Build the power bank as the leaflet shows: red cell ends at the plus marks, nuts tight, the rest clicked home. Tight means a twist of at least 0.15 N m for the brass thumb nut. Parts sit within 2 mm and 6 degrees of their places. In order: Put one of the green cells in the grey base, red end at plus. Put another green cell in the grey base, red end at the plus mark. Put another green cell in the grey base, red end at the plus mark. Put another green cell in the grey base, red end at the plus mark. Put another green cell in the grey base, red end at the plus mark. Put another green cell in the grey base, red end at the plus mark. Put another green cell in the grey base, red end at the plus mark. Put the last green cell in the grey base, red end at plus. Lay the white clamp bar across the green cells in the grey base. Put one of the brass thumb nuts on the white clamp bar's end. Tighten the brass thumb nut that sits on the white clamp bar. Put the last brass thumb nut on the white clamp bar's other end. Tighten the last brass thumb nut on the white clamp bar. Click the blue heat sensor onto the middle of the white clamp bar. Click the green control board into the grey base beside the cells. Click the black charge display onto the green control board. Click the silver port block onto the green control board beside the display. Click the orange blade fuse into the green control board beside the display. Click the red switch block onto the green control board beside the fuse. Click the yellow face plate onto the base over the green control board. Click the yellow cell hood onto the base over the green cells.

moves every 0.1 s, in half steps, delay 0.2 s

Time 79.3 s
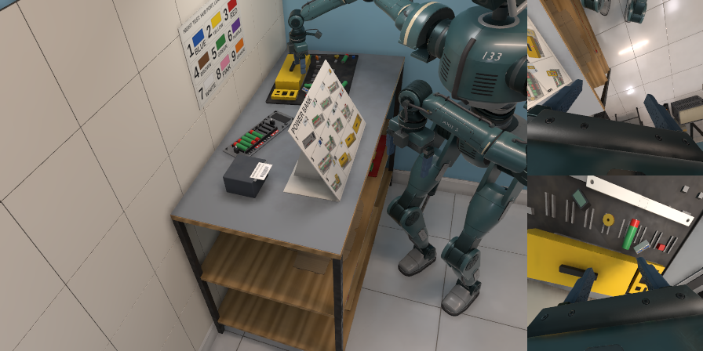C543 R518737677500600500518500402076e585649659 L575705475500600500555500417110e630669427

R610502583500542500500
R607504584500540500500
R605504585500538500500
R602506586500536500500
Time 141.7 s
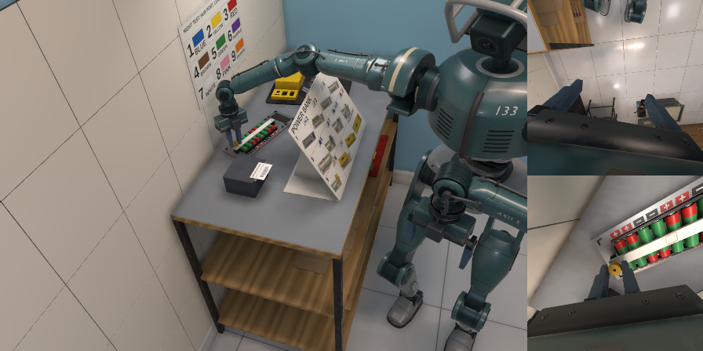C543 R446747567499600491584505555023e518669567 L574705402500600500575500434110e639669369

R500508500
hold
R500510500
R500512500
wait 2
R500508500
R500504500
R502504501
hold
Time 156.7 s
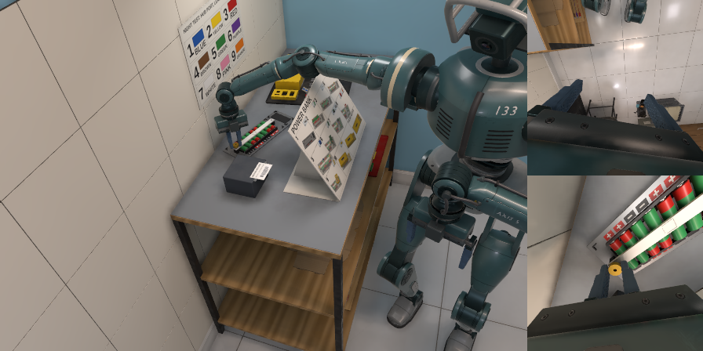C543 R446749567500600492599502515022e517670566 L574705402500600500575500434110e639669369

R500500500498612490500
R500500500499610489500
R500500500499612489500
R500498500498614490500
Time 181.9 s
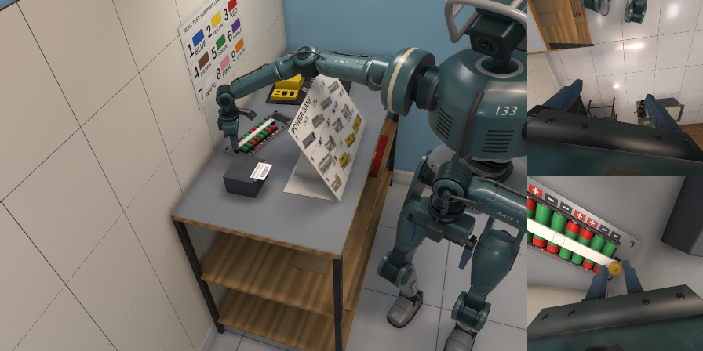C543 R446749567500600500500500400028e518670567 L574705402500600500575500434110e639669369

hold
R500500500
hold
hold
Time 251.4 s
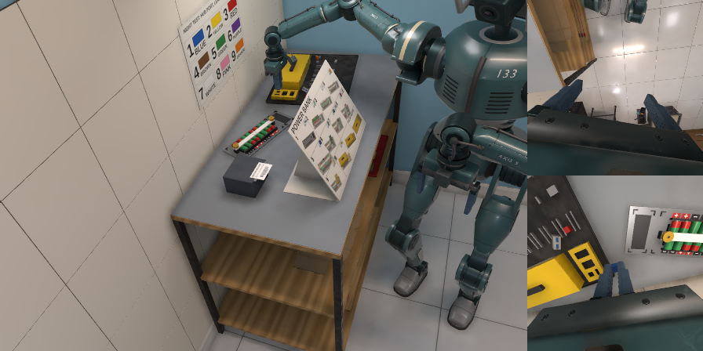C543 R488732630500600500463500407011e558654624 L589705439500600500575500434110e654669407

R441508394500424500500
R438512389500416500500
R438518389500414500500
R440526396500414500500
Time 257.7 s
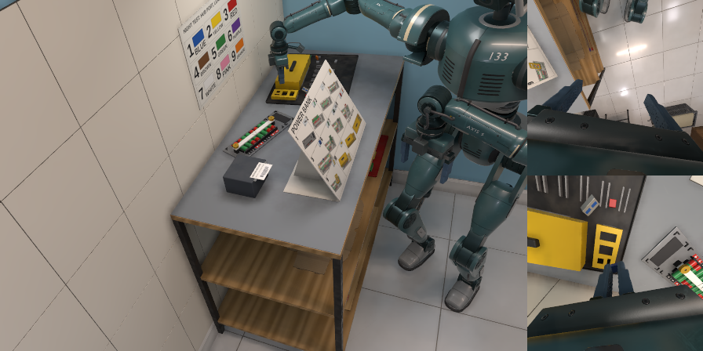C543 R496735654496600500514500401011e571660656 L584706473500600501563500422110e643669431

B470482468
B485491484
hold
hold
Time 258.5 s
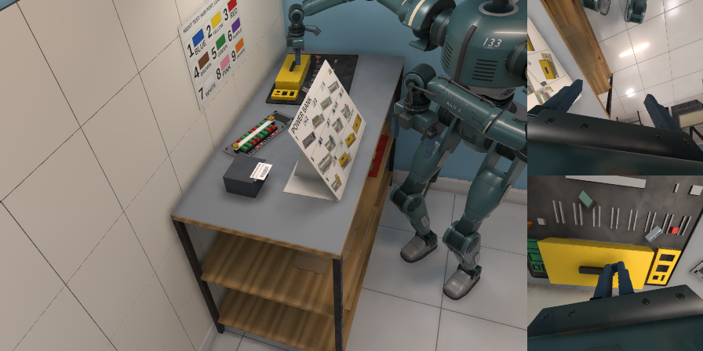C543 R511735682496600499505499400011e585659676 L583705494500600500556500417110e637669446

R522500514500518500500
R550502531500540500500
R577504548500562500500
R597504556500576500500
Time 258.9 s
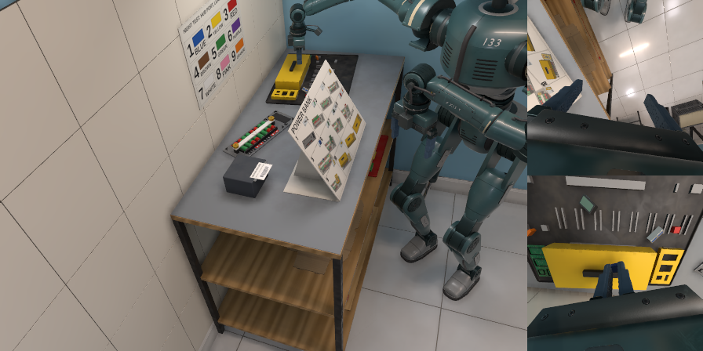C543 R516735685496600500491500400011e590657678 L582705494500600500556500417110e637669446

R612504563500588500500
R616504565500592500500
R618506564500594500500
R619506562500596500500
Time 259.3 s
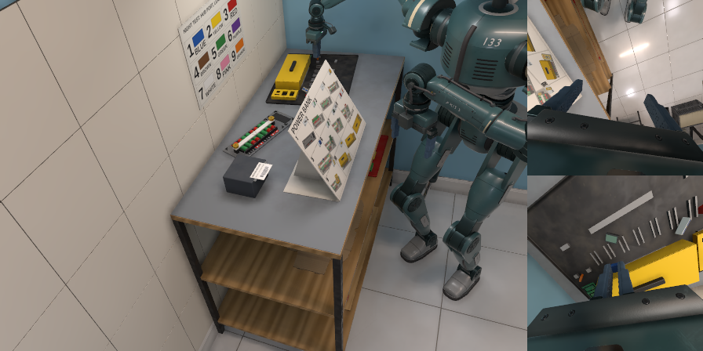C543 R539737698497600503435500424011e606649681 L583705494500600500556500417110e637669446

R620508560500598500500e570476496
R617512556500594500500
R594528544500576500500
R567544532500554500500
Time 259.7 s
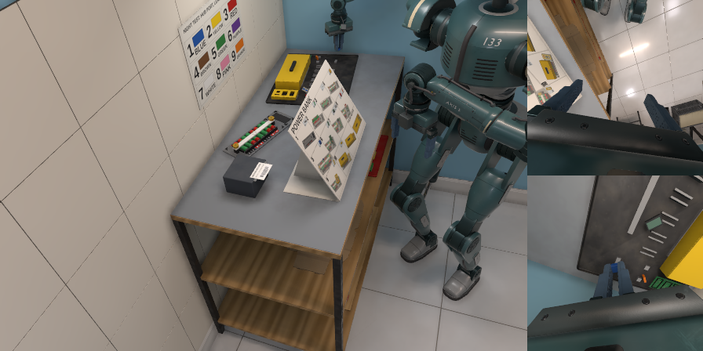C543 R564739711499600504401500485011e621643680 L583705494500600500556500417110e637669446

R536552518500530500500
R510550507500510500500
R500532500
hold
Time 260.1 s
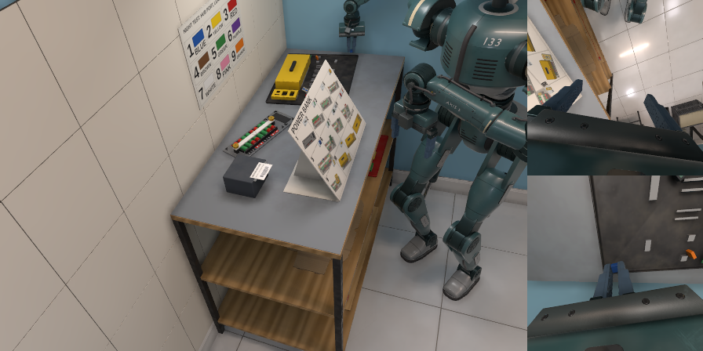C543 R573747715500600504401499511011e623645680 L583705494500600500556500417110e637669446

hold
hold
hold
hold
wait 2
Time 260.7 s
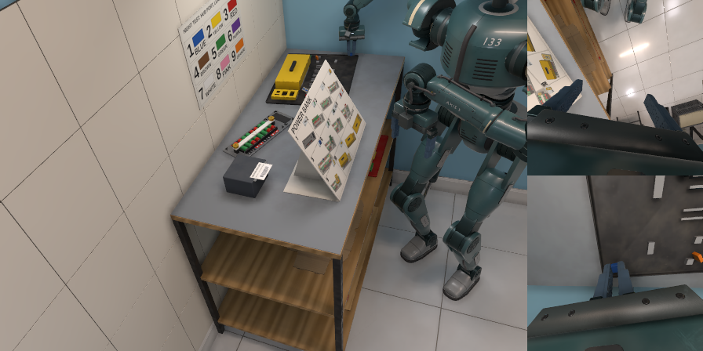C543 R573750715500600504401500511011e622647681 L583705494500600500556500417110e637669446

hold
R497506497
R494512495
R495520496
R498524499
R498518499
R500512500
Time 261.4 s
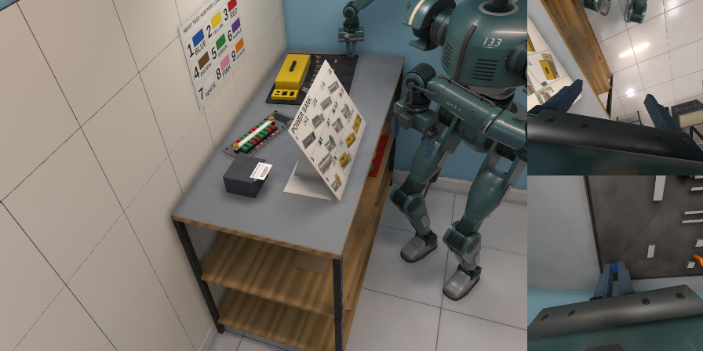C543 R572753714500600504401500511011e620649682 L583705494500600500556500417110e637669446

R500508500
R500508500
hold
hold
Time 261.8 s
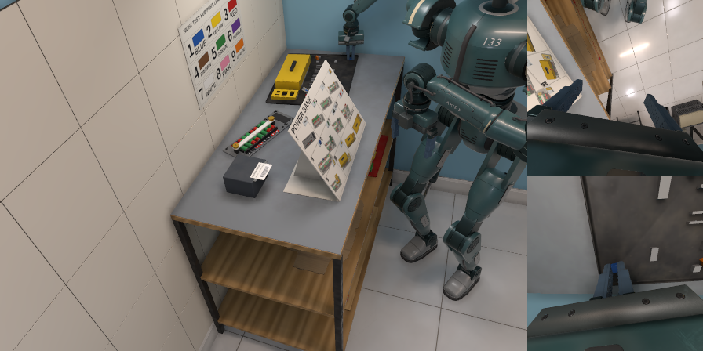C543 R572756714500600504401500511011e619650682 L583705494500600500556500417110e637669446

hold
R500474500
R495448498500496500500
R465434489500472500500
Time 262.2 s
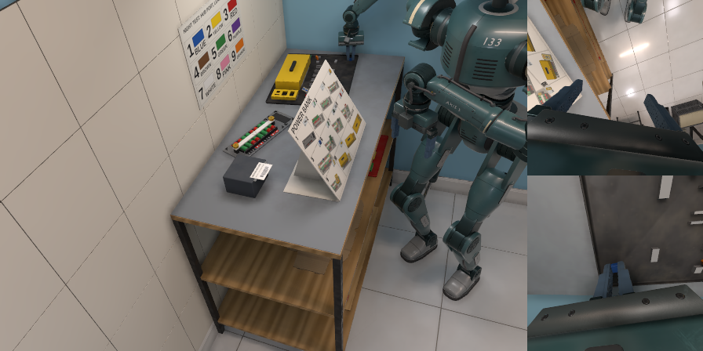C543 R572756714500600504401500511011e620650682 L583705494500600500556500417110e637669446

R430434480498444499500
R401440471498422499500
R389450468498410499500
R395460471498414499500
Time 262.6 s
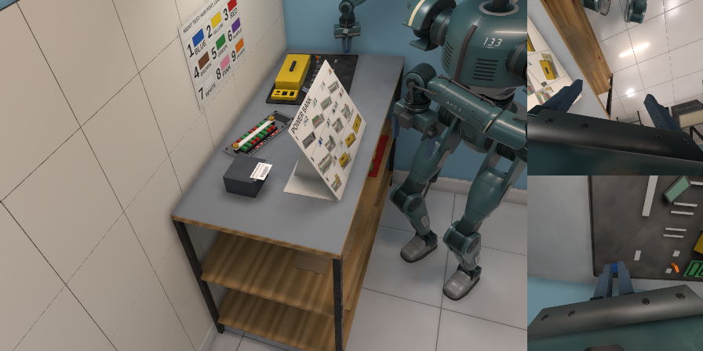C543 R563742712499600504401500483011e618646681 L583705494500600500556500417110e637669446

R407468474498424499500
R426474478500438500500
R446482485500456500500
R471490491500476500500
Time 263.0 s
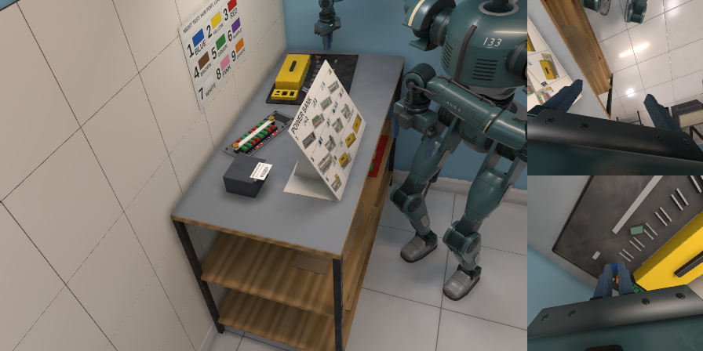C543 R541734706498600501428499430011e607650681 L583705494500600500556500417110e637669446

R490498498500492500500
hold
R500500500
B501501501
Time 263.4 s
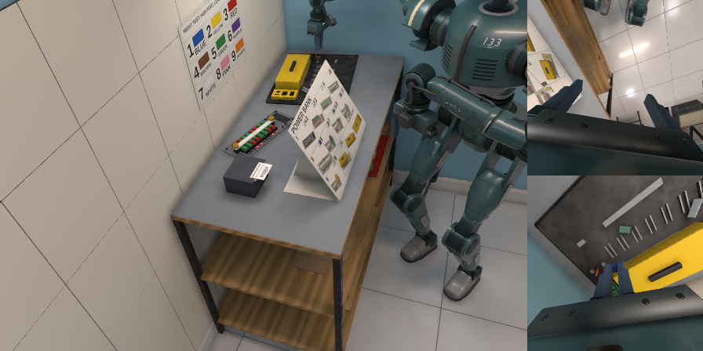C543 R536732704498600501440500420011e604651681 L583705494500600500556500417110e637669446

B509505509
B521513523
B532522536
B536525540
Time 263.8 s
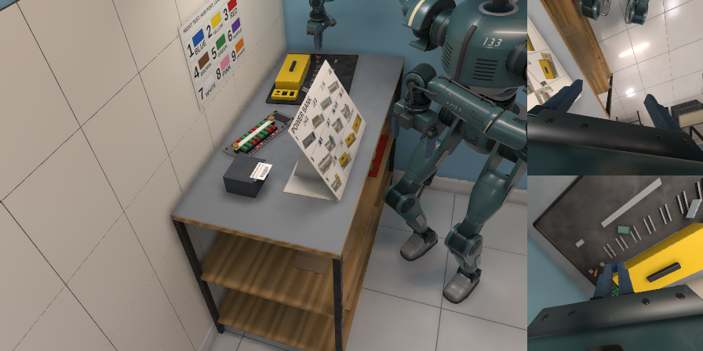C543 R533732700498600500442499419011e599651675 L583705491500600499557500418110e639669441

B531521535
B520513522
B510506511
B513506514
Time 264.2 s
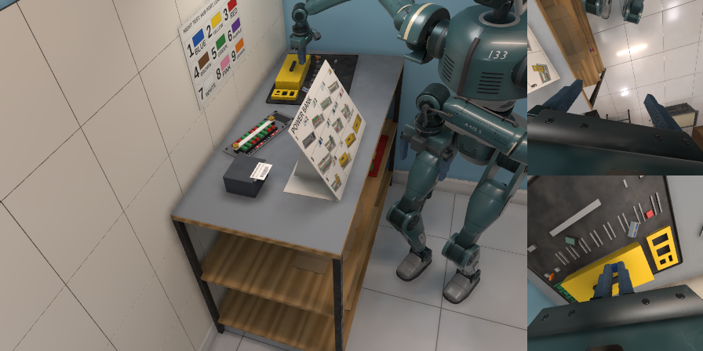C543 R512731669498600501451500413011e582651654 L585706466500600500566500425110e646669425

B526512527
B537518538
B539520539
B531516531
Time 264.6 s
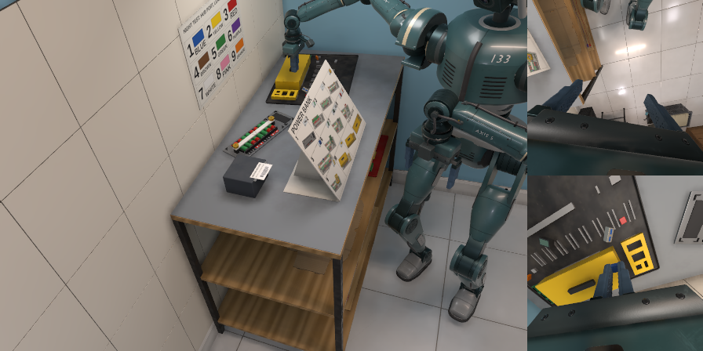C543 R502732653498600500456499410011e571651639 L587705455500600499570500429110e650669415

B517508516
hold
hold
hold
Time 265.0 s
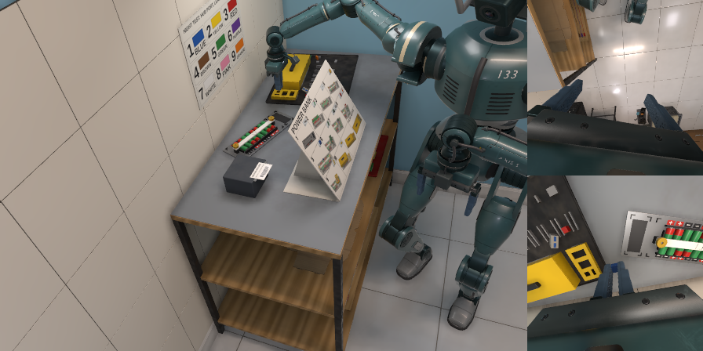C543 R490731629498600501463500407011e561651625 L589706438500600500575500434110e654669406

hold
hold
hold
hold
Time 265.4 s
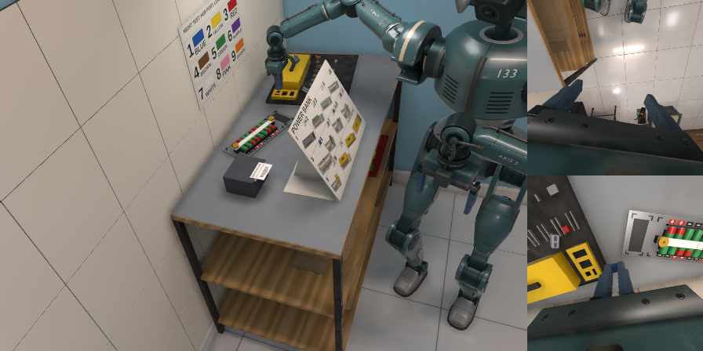C543 R490732631498600501462500407011e562651625 L589705439500600500575500434110e654669406

hold
R485498480500488500500
R467498458500472500500
R449504433501456498500
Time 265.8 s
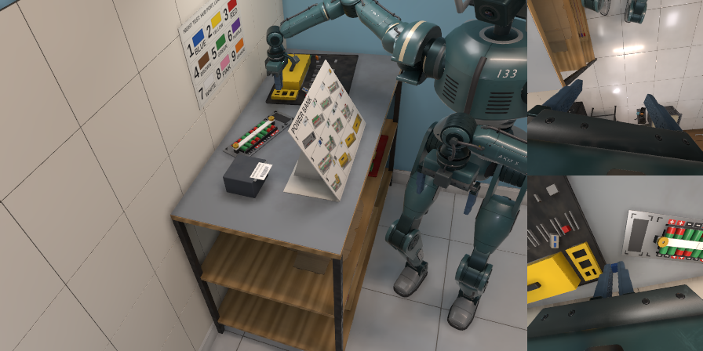C543 R490732630498600501463500407011e561651625 L589705439500600500575500434110e654669406

R437508416501440498500
R434514401501426498500
R434518393501418498500
R440524390501414498500
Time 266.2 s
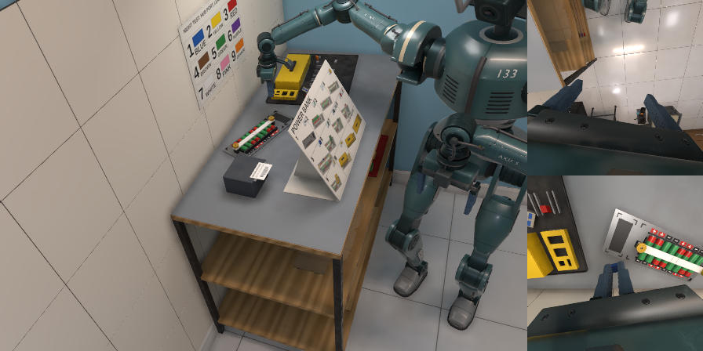C543 R478732615499600500500500400011e549656619 L589705439500600500575500434110e654669406

R445526392501414498500
R454532407500424500500
R465536428500440500500
R480542461500466500500
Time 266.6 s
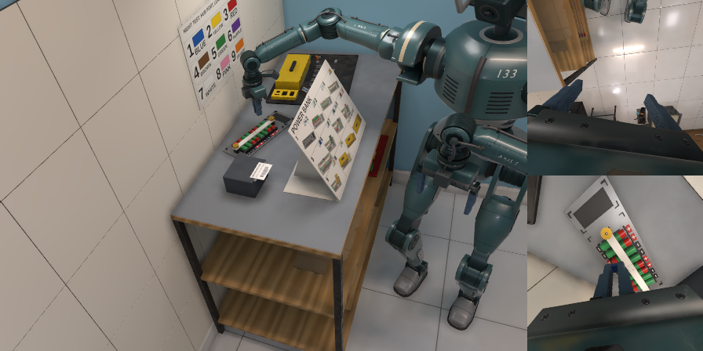C543 R466737592500600500559500419011e536665608 L589705439500600500575500434110e654669406

R493544487
R500528500
R500510503
hold
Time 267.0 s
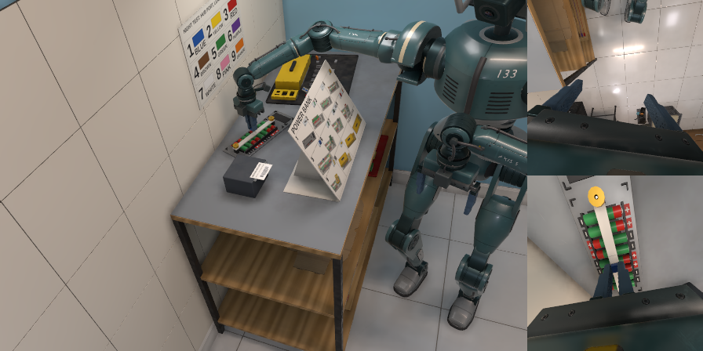C543 R463746585500600500574500433011e532669603 L589705439500600500575500434110e654669406

hold
R502504504
R503510505
R503510505
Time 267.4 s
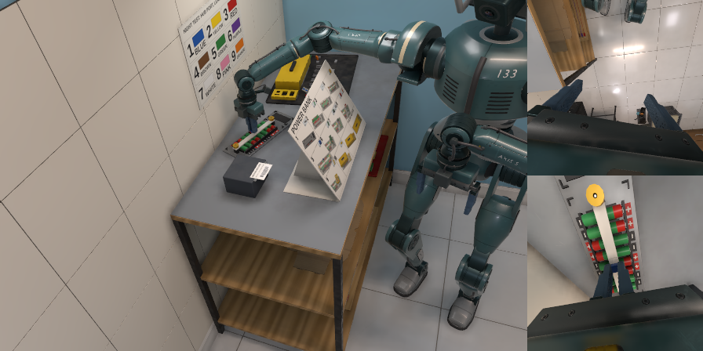C543 R463747585500600500574500433011e532669603 L589705439500600500575500434110e654669406

R500508503
R499506502
R500506500500498500500
R500506500
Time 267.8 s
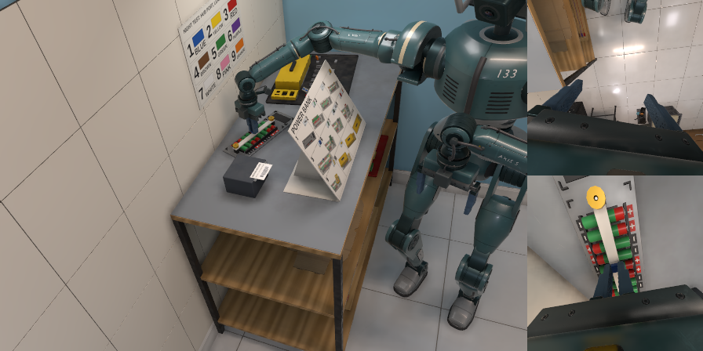C543 R463749586500600500574500433011e532669603 L589705439500600500575500434110e654669406

R500508500
hold
hold
hold
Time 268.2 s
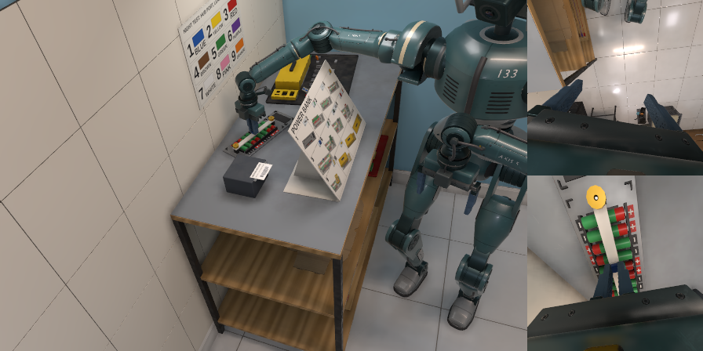C543 R463749586500600500575500433011e532669603 L589705439500600500575500434110e654669406

R498504499
R498502499500500500514
R498502499500500500507
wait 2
R500494500
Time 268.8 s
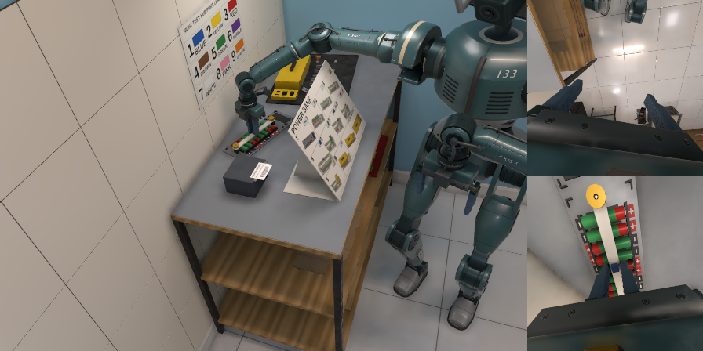C543 R463750586500600500575500433018e532669603 L589705439500600500575500434110e654669406

R500470500
R500442497500504500500
R498414490500528500500
R491400482500552500500
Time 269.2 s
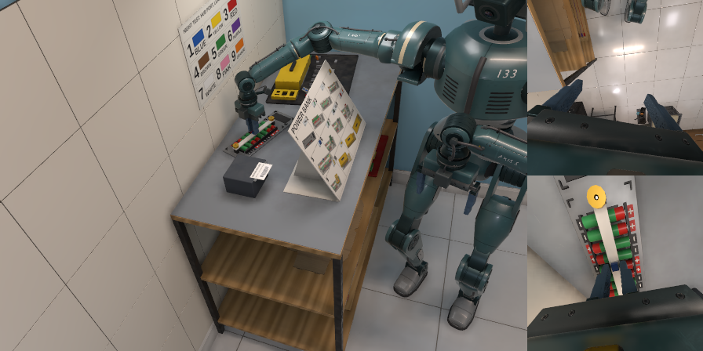C543 R463747586500600500575500433018e532668603 L589705439500600500575500434110e654669406

R488412477500570500500
R488434473500578500540
R489454476500568500540
R491470482498550499540
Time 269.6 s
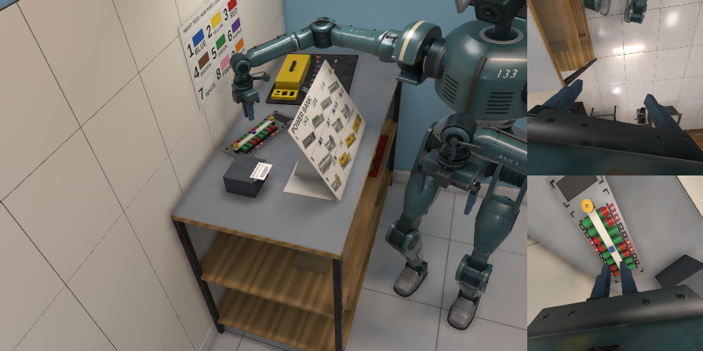C543 R461726582500600500542500409018e533666604 L589705439500600500575500434110e654669406

R495484491498528499540
R498496496501510498540
R500500497500500500540
R500500500500500500540
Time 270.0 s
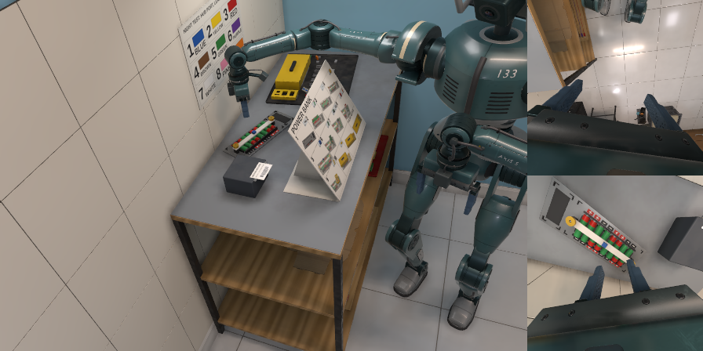C543 R459721579500600500512500401050e531667602 L589705439500600500575500434110e654669406

R500500503500500500538
hold
hold
hold
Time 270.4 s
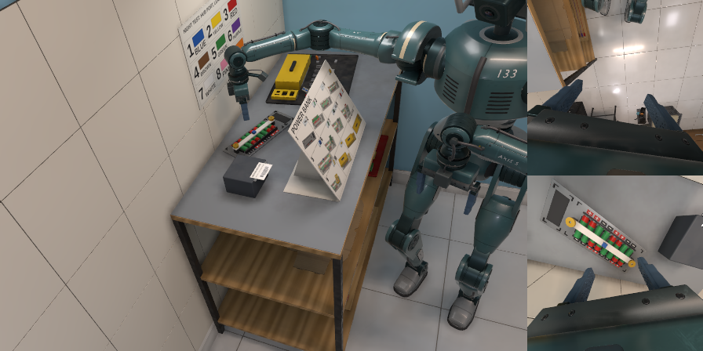C543 R459721579500600500512500401086e531667602 L589705439500600500575500434110e654669406

hold
hold
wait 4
B496498498
B486494493
